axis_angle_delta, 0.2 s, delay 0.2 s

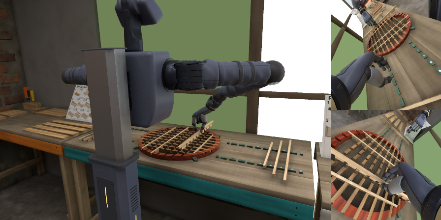R 423 -114 864, -1 0 -100, -1 100 0, 4, tips 15 37 124, 24 56 126, 6 56 126, -9 40 61, -20 38 55. L 450 400 914, 0 0 -100, 0 100 0, 24, tips 14 -27 124, 24 -66 126, 6 -66 125, -9 -40 66, -22 -39 59. Base. Camera -693 -573 1269, 83 50 -23, 50 -86 -4

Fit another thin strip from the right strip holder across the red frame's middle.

right position: -0.3 10.7 -0.5; gripper: 0.0; thumb: 0.2 1.8 -0.6; index: -0.2 -0.9 -0.3; middle: -0.1 -0.9 -0.4; ring: 0.0 0.0 0.0; little: 0.1 0.0 0.0
left position: 0.0 0.0 0.0; gripper: 2.4; thumb: 0.0 0.0 0.0; index: 0.0 -0.1 0.0; middle: 0.0 0.0 0.0; ring: 0.0 0.0 0.0; little: 0.0 0.0 0.0
base: 0.0 0.0 0.0
